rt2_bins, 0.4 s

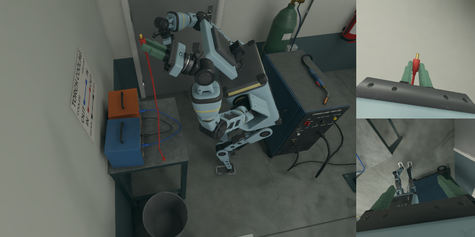R 498 -250 1131, -31 1 -95, 0 -100 -1, 110. L 535 433 1652, 89 -5 46, -7 -100 2, 17. Base. Camera 417 1007 2049, 2 -60 -80, -100 -3 -1

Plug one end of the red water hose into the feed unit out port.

0 128 128 128 128 128 128 0 128 128 128 128 128 128 254 132 124 128
